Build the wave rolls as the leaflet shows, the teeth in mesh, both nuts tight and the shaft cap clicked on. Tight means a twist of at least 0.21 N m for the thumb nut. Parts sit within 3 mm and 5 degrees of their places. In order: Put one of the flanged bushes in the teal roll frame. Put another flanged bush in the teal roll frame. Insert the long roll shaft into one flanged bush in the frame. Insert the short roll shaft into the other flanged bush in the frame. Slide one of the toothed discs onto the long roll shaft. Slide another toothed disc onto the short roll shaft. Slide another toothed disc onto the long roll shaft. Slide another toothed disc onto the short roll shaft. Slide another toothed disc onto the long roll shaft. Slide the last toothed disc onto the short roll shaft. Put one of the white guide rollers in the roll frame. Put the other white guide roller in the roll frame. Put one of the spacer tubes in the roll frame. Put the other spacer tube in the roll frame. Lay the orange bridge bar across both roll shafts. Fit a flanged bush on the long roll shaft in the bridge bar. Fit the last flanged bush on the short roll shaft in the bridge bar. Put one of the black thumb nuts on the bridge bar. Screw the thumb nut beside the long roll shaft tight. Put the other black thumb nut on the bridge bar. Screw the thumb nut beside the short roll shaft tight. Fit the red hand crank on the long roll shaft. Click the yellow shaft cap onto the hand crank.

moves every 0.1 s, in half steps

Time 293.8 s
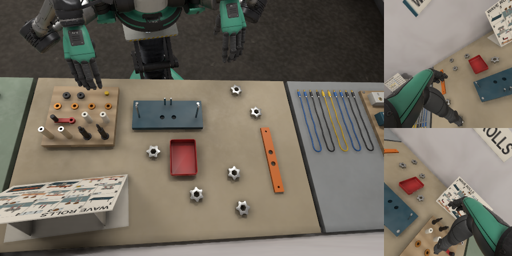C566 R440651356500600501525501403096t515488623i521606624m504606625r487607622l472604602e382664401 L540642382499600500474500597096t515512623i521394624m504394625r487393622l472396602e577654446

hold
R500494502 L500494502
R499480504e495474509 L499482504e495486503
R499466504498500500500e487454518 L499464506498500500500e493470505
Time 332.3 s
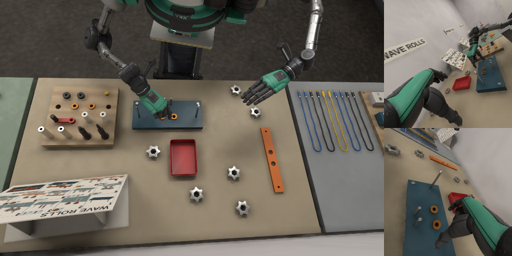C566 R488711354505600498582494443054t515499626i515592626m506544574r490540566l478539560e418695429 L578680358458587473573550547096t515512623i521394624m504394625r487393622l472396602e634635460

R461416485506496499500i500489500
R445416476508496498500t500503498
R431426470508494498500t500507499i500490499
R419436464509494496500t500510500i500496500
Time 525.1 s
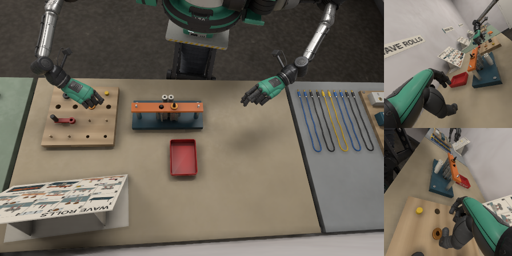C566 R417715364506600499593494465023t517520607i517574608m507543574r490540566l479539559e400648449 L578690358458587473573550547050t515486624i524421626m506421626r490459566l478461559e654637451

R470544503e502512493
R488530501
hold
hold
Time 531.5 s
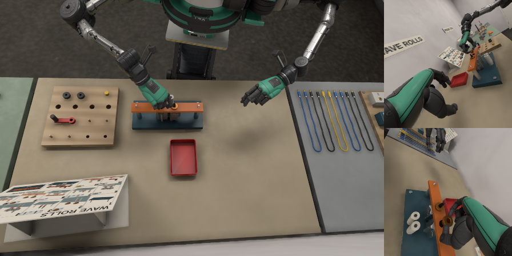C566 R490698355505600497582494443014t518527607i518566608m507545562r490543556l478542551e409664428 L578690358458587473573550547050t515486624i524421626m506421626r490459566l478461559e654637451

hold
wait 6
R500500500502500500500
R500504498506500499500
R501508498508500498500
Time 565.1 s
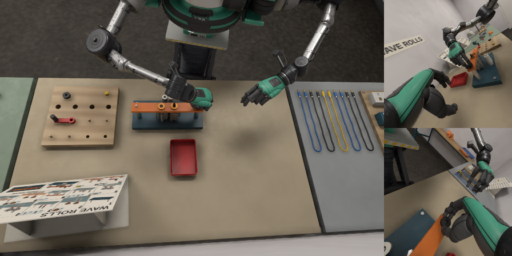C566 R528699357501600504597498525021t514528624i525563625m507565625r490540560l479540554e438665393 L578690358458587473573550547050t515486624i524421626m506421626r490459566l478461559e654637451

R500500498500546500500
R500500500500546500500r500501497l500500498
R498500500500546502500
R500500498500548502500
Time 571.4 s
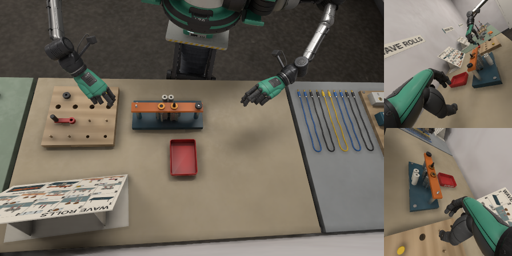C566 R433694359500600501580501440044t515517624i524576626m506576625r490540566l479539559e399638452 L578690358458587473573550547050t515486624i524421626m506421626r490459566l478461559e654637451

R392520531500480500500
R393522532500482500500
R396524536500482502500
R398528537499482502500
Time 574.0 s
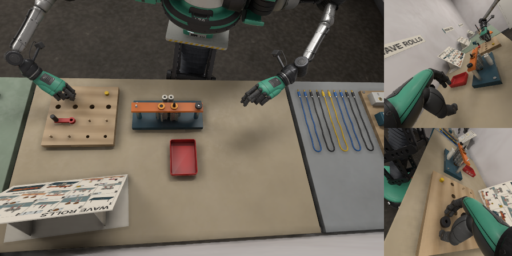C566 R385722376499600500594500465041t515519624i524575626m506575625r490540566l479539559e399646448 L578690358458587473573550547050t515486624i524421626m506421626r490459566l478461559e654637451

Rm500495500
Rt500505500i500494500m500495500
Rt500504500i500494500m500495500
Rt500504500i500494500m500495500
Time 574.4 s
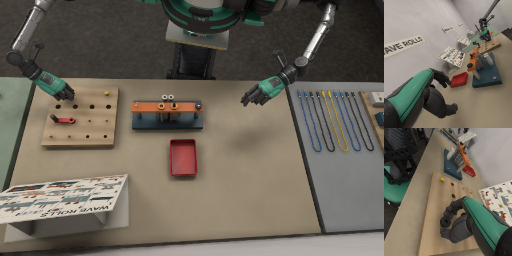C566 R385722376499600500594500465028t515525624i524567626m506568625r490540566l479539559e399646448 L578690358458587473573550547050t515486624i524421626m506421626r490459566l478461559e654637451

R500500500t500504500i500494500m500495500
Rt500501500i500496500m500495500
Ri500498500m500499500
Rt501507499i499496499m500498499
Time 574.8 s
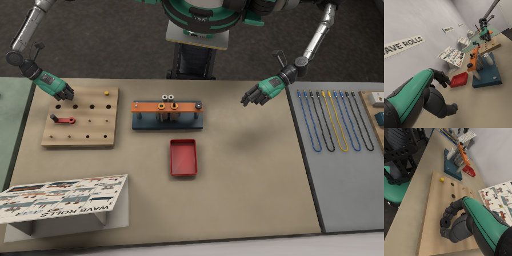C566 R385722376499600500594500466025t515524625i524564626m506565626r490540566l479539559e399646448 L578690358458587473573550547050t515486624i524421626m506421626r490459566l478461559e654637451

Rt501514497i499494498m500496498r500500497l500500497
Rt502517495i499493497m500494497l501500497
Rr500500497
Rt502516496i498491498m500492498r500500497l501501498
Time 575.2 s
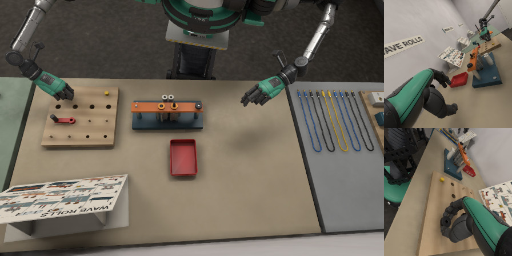C566 R385722376499600500594500465022t515528624i525564625m506565625r490540563l479539556e399646448 L578690358458587473573550547050t515486624i524421626m506421626r490459566l478461559e654637451

Rt502515497i498490498m500492498l501500498
Rm500492497r500500497l500500498
R500496500t502515496r500500497l500500498
R502480500500498500500
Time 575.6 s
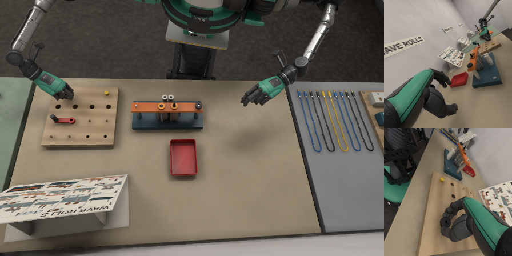C566 R385722376499600500594500466022t515527625i524563626m506564625r490540559l479540554e399646448 L578690358458587473573550547050t515486624i524421626m506421626r490459566l478461559e654637451

R508460498r500501498l500501498
R525442494500494500500
R545432489500490500500
R566430484500484498500m499493498r499501499l500501499
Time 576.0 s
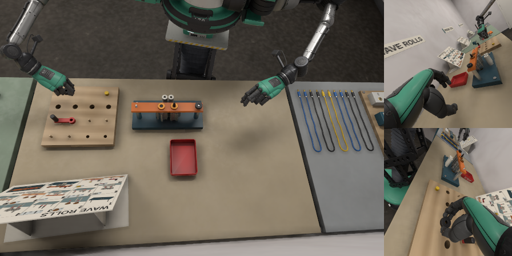C566 R392709374499600499596501471022t515526625i524563626m506564625r490541558l479541552e399641451 L578690358458587473573550547050t515486624i524421626m506421626r490459566l478461559e654637451

R579436479500482498500
R591446476502478500500
R597452474502478500500t502516496r500501499
R601460473500476498500e501510477
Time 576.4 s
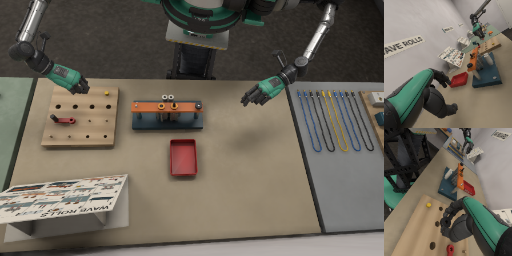C566 R411698369499600500599501486022t515527625i524563626m506564625r490542557l478542552e399640450 L578690358458587473573550547050t515486624i524421626m506421626r490459566l478461559e654637451

R602466473500476498500e503514468
R602470473500476498500
R604476472500476498500
R604480470500474498500
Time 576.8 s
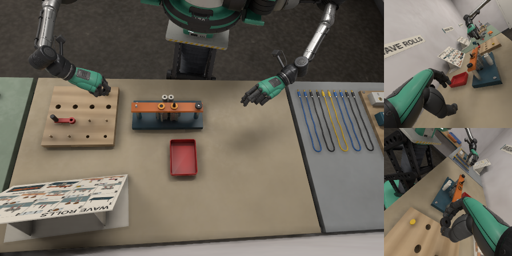C566 R433693364501600499600499504022t515527625i524563626m506564626r490542556l478542551e400644443 L578690358458587473573550547050t515486624i524421626m506421626r490459566l478461559e654637451

R606484470500474498500
R606488470500476498500
R604492472500476500500e526528430
R593500477500478500500
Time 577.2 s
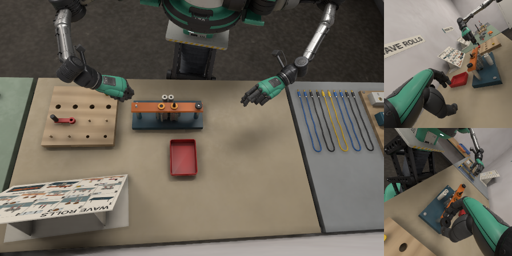C566 R455691358501600500598499522022t515527625i524563626m506564626r490542556l478542551e405652428 L578690358458587473573550547050t515486624i524421626m506421626r490459566l478461559e654637451

R579506479498482500500
R556516484500486498500
R535518491500492498500
R514514497
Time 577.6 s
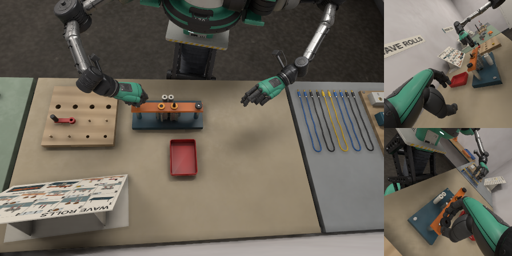C566 R465694355502600500595498530022t515527625i524563626m506564626r490542556l478542551e410656419 L578690358458587473573550547050t515486624i524421626m506421626r490459566l478461559e654637451

hold
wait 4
R500500500
hold
hold
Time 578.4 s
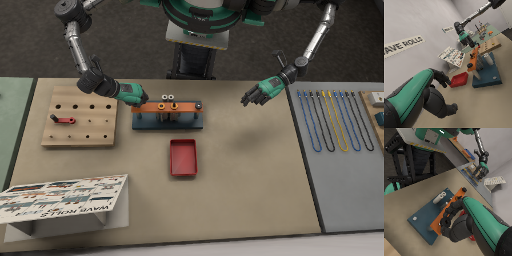C566 R465694355502600499595498530022t515527625i524563626m506564626r490542556l478542551e410656419 L578690358458587473573550547050t515486624i524421626m506421626r490459566l478461559e654637451

R500502500500498502500
R500506500
R500508500502500501500
R500510502
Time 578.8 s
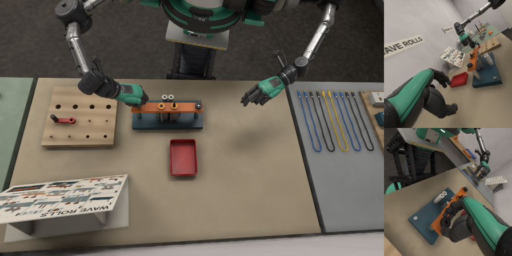C566 R465696355501600500595499530022t515527625i524563626m506564626r490542556l478542551e410657419 L578690358458587473573550547050t515486624i524421626m506421626r490459566l478461559e654637451

R500510502
R500508500
R500506500
R502506500
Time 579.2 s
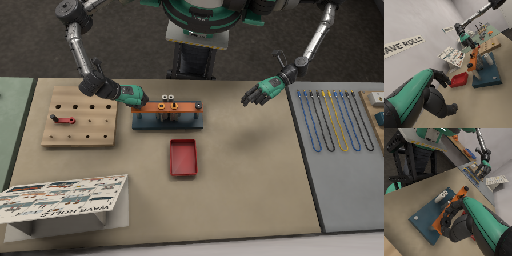C566 R465698355501600501595499530022t515527625i524563626m506564626r490542556l478542551e410657419 L578690358458587473573550547050t515486624i524421626m506421626r490459566l478461559e654637451

R500506500
R500506500
R500506500
hold
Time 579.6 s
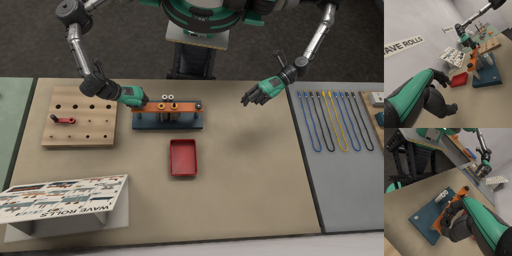C566 R465698355501600500595499530022t515527625i524563626m506564626r490542556l478542551e410658419 L578690358458587473573550547050t515486624i524421626m506421626r490459566l478461559e654637451

hold
hold
R500504500502538501500
R500504500502578501500
R500504500500596500500
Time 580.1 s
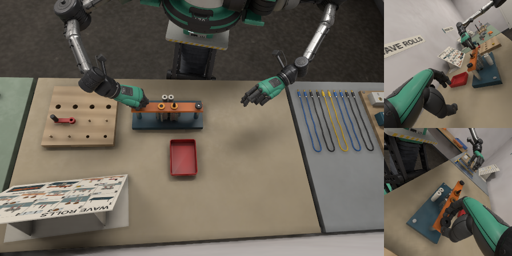C566 R465699355500600501600500505022t514527625i524563626m506564625r490542556l478542551e407656424 L578690358458587473573550547050t515486624i524421626m506421626r490459566l478461559e654637451

R499504502500598500500e464464579
R500504500500598500500
R500504500500592500500
R500504500500560498500
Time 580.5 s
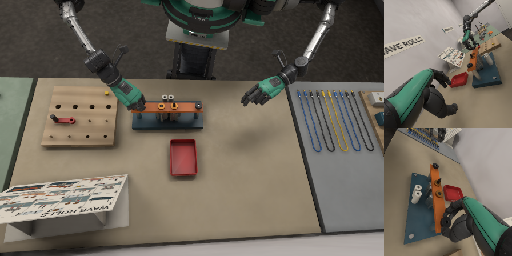C566 R465698355500600501581500441022t514527624i524563626m506564625r490542556l478542551e401650438 L578690359458587473573550547050t515486624i524421626m506421626r490459566l478461559e654637451

hold
hold
hold
R500500500t505516496i498491497m501494498r500501499l500500499
hold
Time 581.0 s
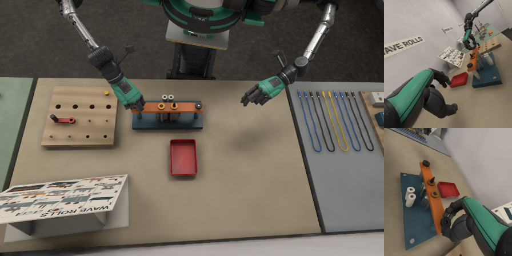C566 R465698355501600501574500433022t514527624i524563626m506564626r490542556l478542551e401648440 L578690358458587473573550547050t515486624i524421626m506421626r490459566l478461559e654637451

hold
hold
R500500500
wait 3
Rt503511497i499494498m500496498
Rt501503499i500498499m500499499
Rt500499500i500501500m500501500
Rt500499500i500501500m500501500
Rt500498500i499502500m500502500
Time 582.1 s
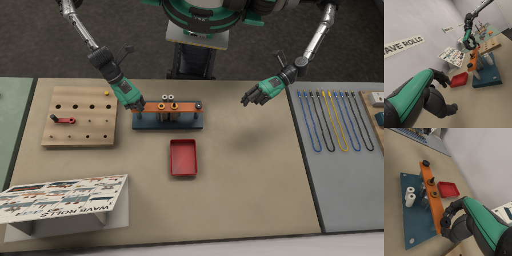C566 R465698354501600501574500433026t514524624i524565626m507566625r490543556l478542551e401649440 L578690358458587473573550547050t515486624i524421626m506421626r490459566l478461559e654637451

Rt500498500i500503500m500503500
Rt501494500i500508500m500507500r500499502l500499501
Rt501492500i500511500m500510500r500499504l500499503
Rt501494500r500498507l501498506
Rm500504500
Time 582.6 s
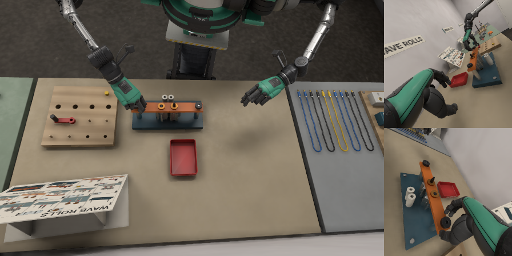C566 R465698354501600501574500433043t515517624i524575626m507576625r490541560l478540554e401649440 L578690358458587473573550547050t515486624i524421626m506421626r490459566l478461559e654637451

Rr500499503l501500502
Rr500500502l500500502
R502498500t500501500r500500502
R510500491t500501500r500500502
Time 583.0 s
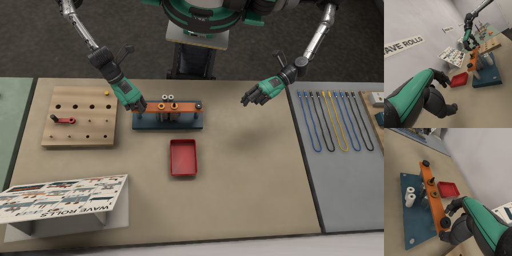C566 R466698354501600501574500433045t515517624i524577626m507577625r490540564l478539558e401649439 L578690358458587473573550547050t515486624i524421626m506421626r490459566l478461559e654637451

R519502487500500502500r500500502l500500502
R527502493
R532500503
R535500500r500500501l501500501
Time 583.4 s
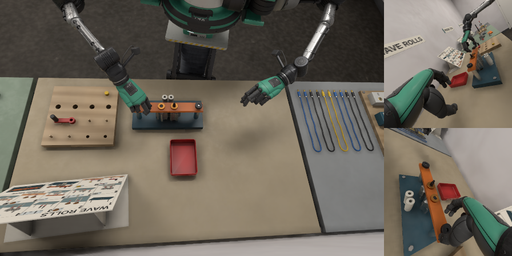C566 R471699353500600501574501433051t514511625i524577626m507577625r490540566l478539559e402651436 L578690358458587473573550547050t515486624i524421626m506421626r490459566l478461559e654637451

R533500490t502508500
R525498475t501510500
R512498464t499511499
R493500463t496510499
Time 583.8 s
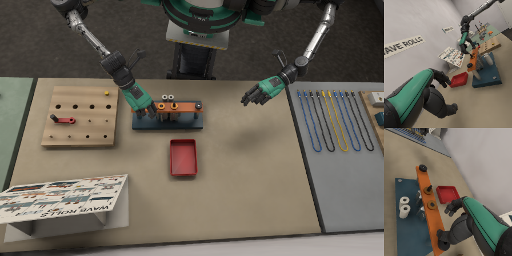C566 R475698349501600501574500433043t521519625i524577626m507577625r490540566l479539560e405655430 L578690359458587473573550547050t515486624i524421626m506421626r490459566l478461559e654637452

R476500469
R466502486t493501499
R463502501t495497500
R469502518t497494500
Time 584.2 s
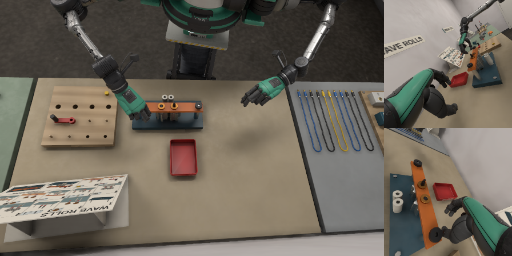C566 R469698346500600501574500433035t513527623i524577626m507577625r490540566l479539560e405654430 L578690358458587473573550547050t515486624i524421626m506421626r490459566l478461559e654637451

R478502528t499491501
R494502534t501490501
R507502535t504489502
R522500532t508491502
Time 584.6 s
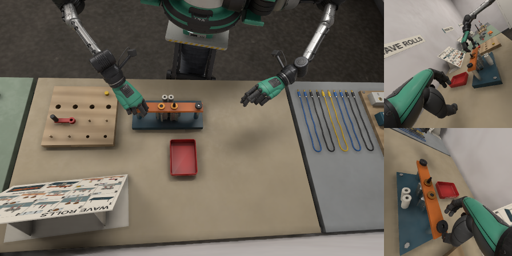C566 R467699352500600501574500433047t508514624i524577626m507577625r490540566l479539560e402652436 L578690358458587473573550547050t515486624i524421626m506421626r490459566l478461559e654637451

R531500519t510496501
R536500504t509501501
R532500488t505504500
R522498474t502505500
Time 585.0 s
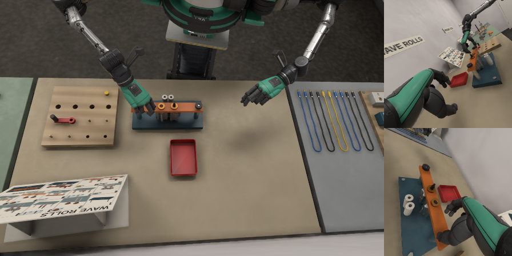C566 R474699352500600501574500433050t519512625i524577626m507577625r490540566l479539560e403653433 L578690359458587473573550547050t515486624i524421626m506421626r490459566l478461559e654637451

R508500467t500506500
R492500467t498505500
R476500471t494506499
R465500482t492503499
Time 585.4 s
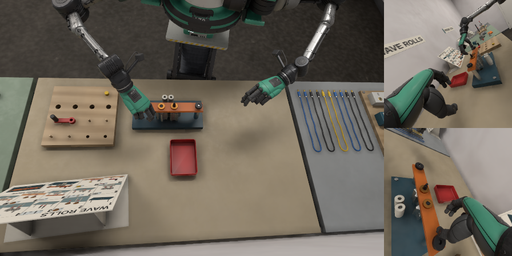C566 R473699346501600501574500433038t523524624i524577626m507577625r490540566l479539560e405656429 L578690359458587473573550547050t515486624i524421626m506421626r490459566l478461559e654637452

R460500497t490497500
R463502515t489492501
R472504529t491487502
R489506538t495484502
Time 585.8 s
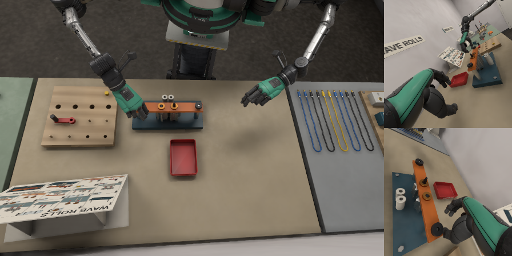C566 R467699348500600501574500433039t508523623i524577626m507577625r490540566l479539560e403653433 L578690358458587473573550547050t515486624i524421626m506421626r490459566l478461559e654637451

R505506538t501485502
R520502530t505490501
R529500518t507496500
R533500500t506500500
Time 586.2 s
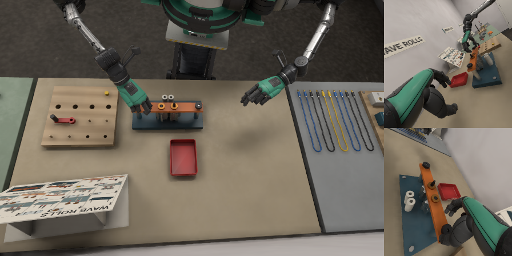C566 R471699354500600501574500433053t512509624i524577626m507577625r490540566l479539560e402652436 L578690359458587473573550547050t515486624i524421626m506421626r490459566l478461559e654637451

R530500487t505504500
R521498476t503507500
R510498467t501510500e511506469
R493498465t498512500e507502478
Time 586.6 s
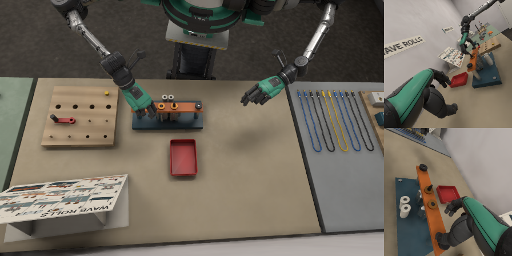C566 R475699349501600501574500433051t523511625i524577626m507577625r490540566l479539560e405655430 L578690359458587473573550547050t515486624i524421626m506421626r490459566l478461559e654637451

R478500468t494511499
R464500480t492509499
R457500494t490502500
R462502513t489496501
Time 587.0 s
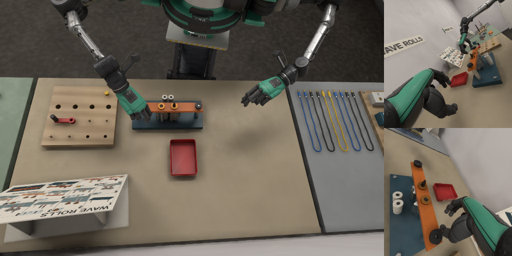C566 R470699346501600501574500433031t518530622i524577626m507577625r490540566l479539560e405654430 L578690358458587473573550547050t515486624i524421626m506421626r490459566l478461559e654637452

R472504527t490490501
R488504536t494485502
R503504536t500483502
R520504530t504486502
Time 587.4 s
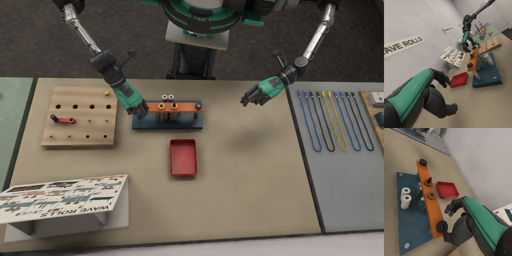C566 R467699352500600501574500433046t505515623i524577626m507577625r490540566l479539560e402652435 L578690358458587473573550547050t515486624i524421626m506421626r490459566l478461559e654637451

R530502520t508492501
R536498504t510498501
R532498488t509503501
R522498474t506507501
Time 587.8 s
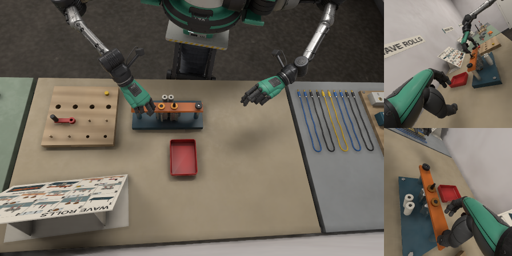C566 R474699352500600501574500433056t516506625i524577626m507577625r490540566l479539560e403653433 L578690359458587473573550547050t515486624i524421626m506421626r490459566l478461559e654637451

R510500467t503511500
R493500465t499513500
R478500468t495511499
R464500480t493508499
